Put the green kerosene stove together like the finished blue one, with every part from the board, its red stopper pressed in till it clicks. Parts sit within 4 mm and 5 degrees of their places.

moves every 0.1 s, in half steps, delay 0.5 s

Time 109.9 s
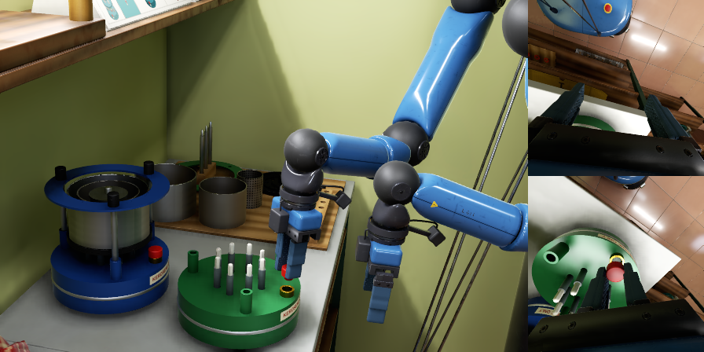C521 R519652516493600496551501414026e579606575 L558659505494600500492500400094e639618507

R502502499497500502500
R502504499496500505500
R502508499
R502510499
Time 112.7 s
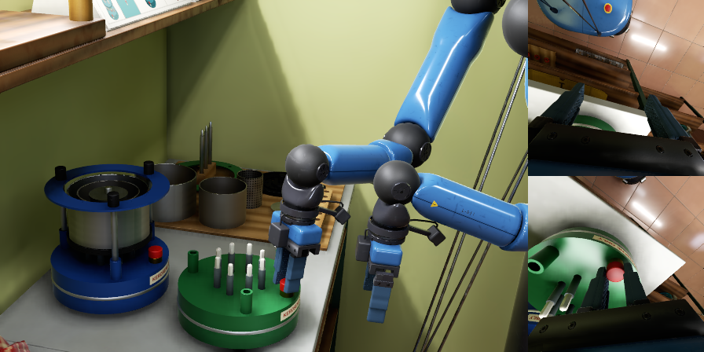C521 R519658516490599494552500415026e580608577 L558659505494600500492500400094e639618507

hold
hold
hold
R500500500500500500512
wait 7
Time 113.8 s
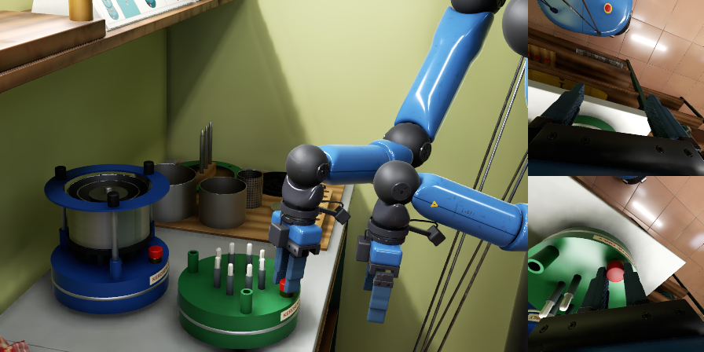C521 R519658516490599494552500415026e580608576 L558659505494600500492500400094e639618507

R501482502
R502468503
R505462514498504501500
R508464529498506501500
R513466557498510504500
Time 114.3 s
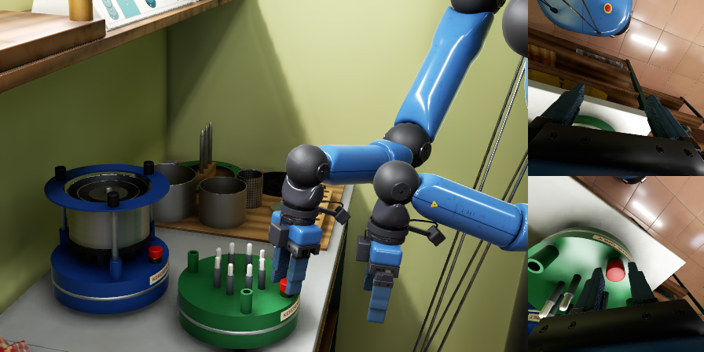C521 R519659516490599494552500415038e580608576 L558659505494600500492500400094e639618507

R516468584497514507500
R516474602497516507500
R512480607497516507500
R507488607498516504500
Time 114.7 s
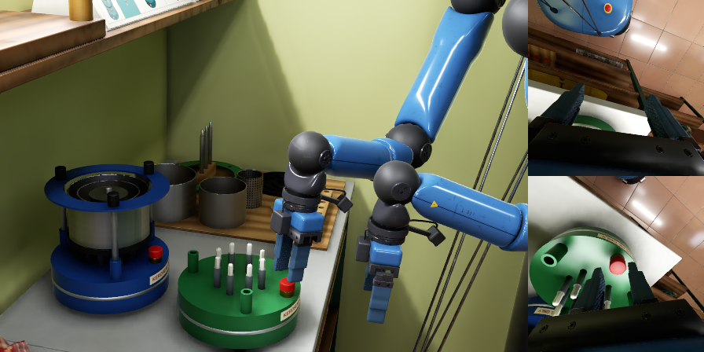C521 R520652518489599493551500414038e581608577 L558659505494600500492500400094e639618507

R505492607500516503500
R502494606501516504500
R499498609501514504500
R498500612500514503500
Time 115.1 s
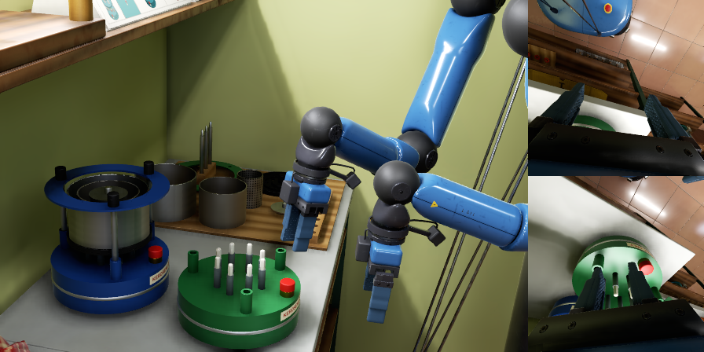C521 R523645536484598492542500409038e588615588 L558659505494600500492500400094e639618507

R499502609501514502507
R497504607501514502500
R496504608501512502500
R496506608501512502500
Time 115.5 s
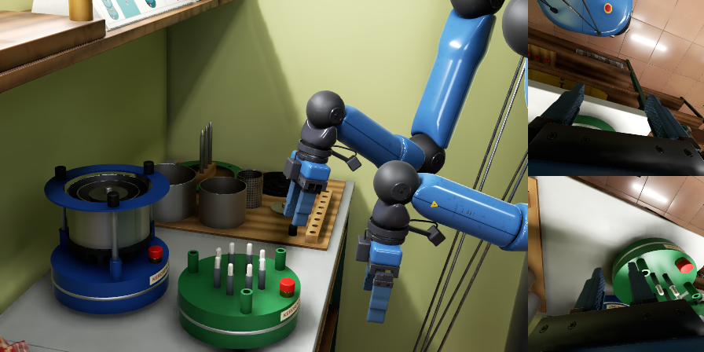C521 R524644560480598493531500405038e596620600 L558659505494600500492500400094e639618507

R496508608501514502500
R496508608501514502500
R494508609500512500500
R494510609502512499500 L500500500
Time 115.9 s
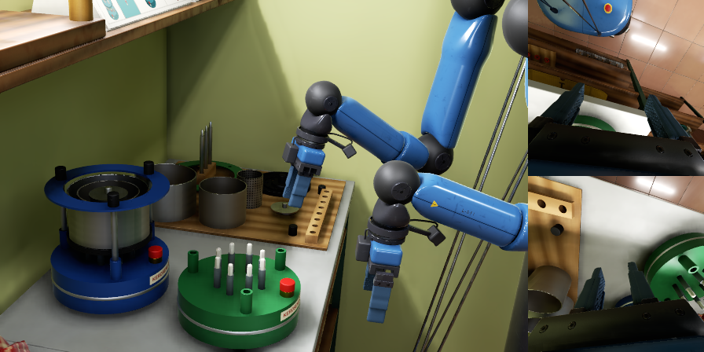C521 R523644584478597494521499402038e603623609 L558659505494600500492500400094e639618507

R493512608503512500500
R495512607503514500500
R496512608502514499500
R496512608502512499500
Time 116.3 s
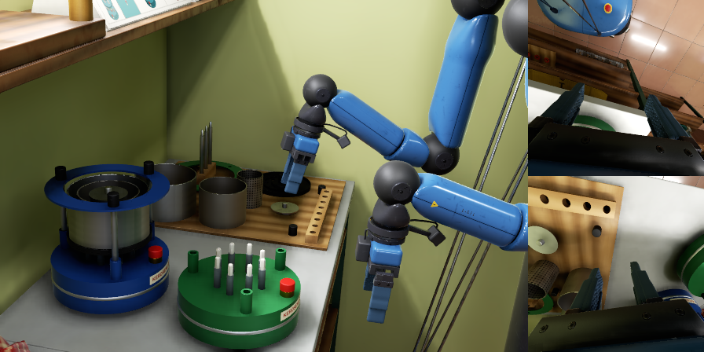C521 R522645607476597496512499401045e608623613 L558659505494600500492500400094e639618507

R496512608502512499500
R499514609502514499500
R499516609502514499500
R500518608502512499500
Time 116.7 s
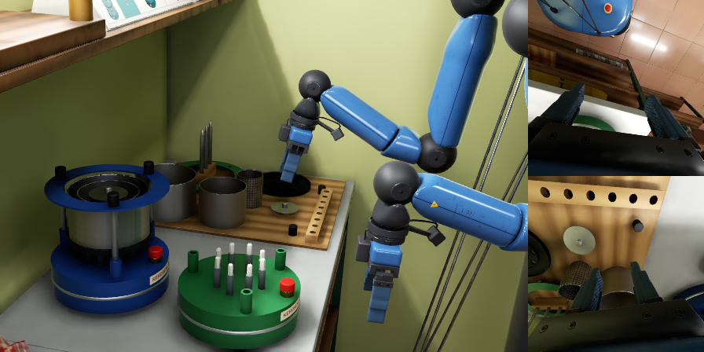C521 R521648631477597499502499400045e607623615 L558659505494600500492500400094e639618507

R500518608502512499500
R503520608502514499500
R505524604500514497500
R507530593500512497500
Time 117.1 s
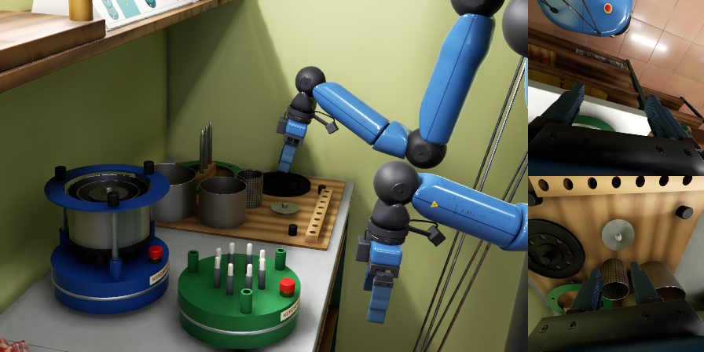C521 R521651654477597501492499400045e602622620 L558659505494600500492500400094e639618507

R507536579500512500500
R505534548
R503526522502504499500
R502514506
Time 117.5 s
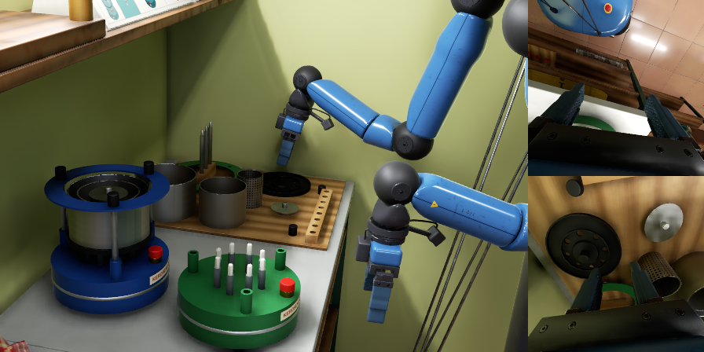C521 R521655678479598503483500401045e596620628 L558659505494600500492500400094e639618507

hold
hold
hold
R493510500
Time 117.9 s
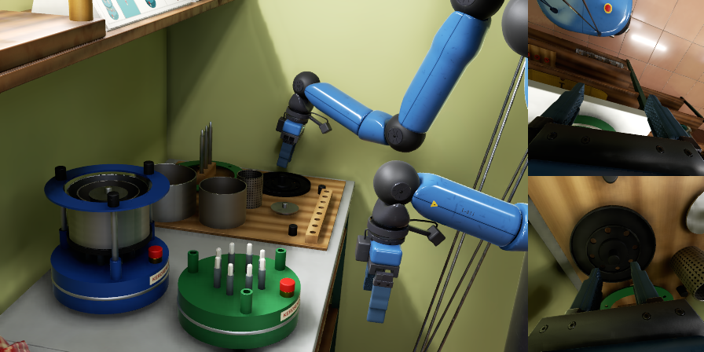C521 R523663692480598504477499403045e593618635 L558659505494600500492500400094e639618507

R490524500501498502500
R493538500
R497546500
R499538498
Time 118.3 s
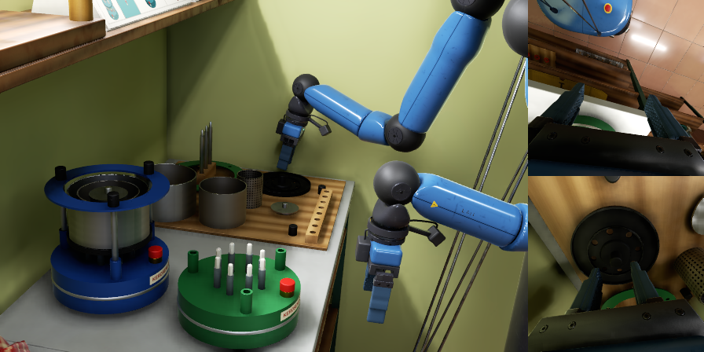C521 R523664692480598505476500403045e593618636 L558659505494600500492500400094e639618507

R500526500
R502514499
hold
hold
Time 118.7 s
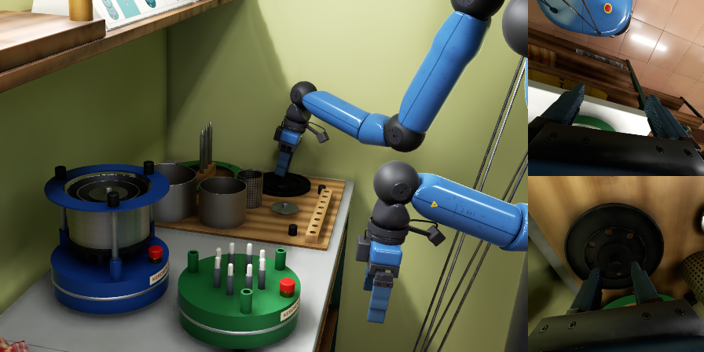C521 R521670692480598505477500403045e592618635 L558659505494600500492500400094e639618507

R500498500500500500460
R500500500500500500460
R500500500500500500460
R500500500500500500460
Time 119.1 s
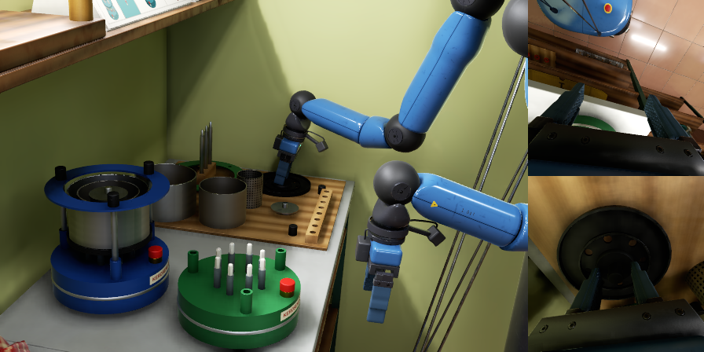C521 R521675692479598505477500403045e593618635 L558659505494600500492500400094e639618507

R500498500500500500472
hold
hold
hold
hold
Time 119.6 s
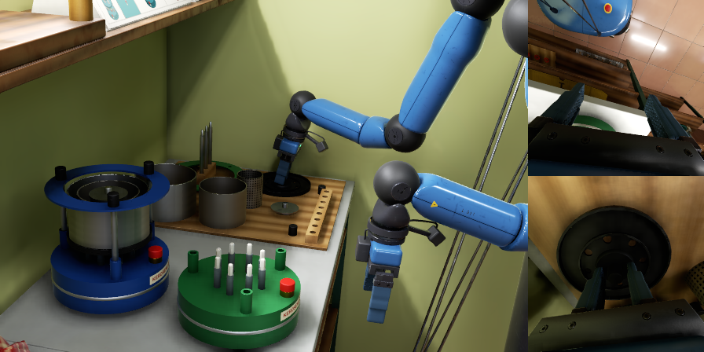C521 R521675692479598505477500403028e593618635 L558659505494600500492500400094e639618507

hold
R500480500
R500458500
R500430493
R499408481500498500500
R496406463500496500500
R495416445499494498500
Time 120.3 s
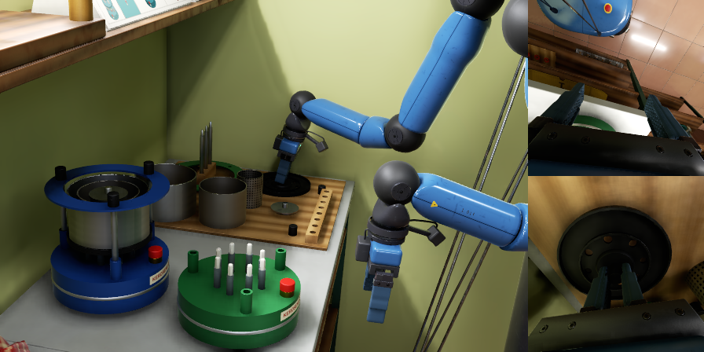C521 R521675692479598505477500403021e593618635 L558659505494600500492500400094e639618507

R492436423499492498500
R489456408500490500500
R486474397498490501500
R485484393498488501500
